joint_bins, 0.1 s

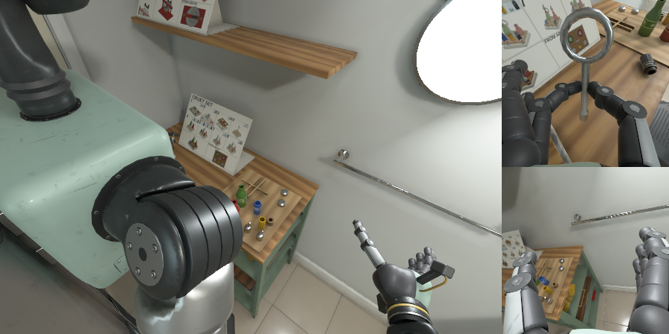R joints -29 25 67 125 -69 13 155, 409 -462 393, 91 35 -21, 30 -92 -25, 126, tips 0 -75 145, 23 74 147, 0 74 147, -23 74 147. L joints -26 72 -10 81 -16 45 126, 447 467 137, 60 -66 -44, -75 -66 -4, 3, tips 0 11 143, 23 -78 145, 0 -10 145, -23 -78 145. Torso joints 882. Base. Camera 4 -382 851, 58 45 -68, 64 -76 4

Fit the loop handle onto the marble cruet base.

128 128 128 128 128 128 128 255 128 128 128 128 128 128 128 128 128 128 128 128 109 117 147 138 140 114 136 0 128 128 128 128 128 128 128 128 128 128 128 128 128 128 128 128
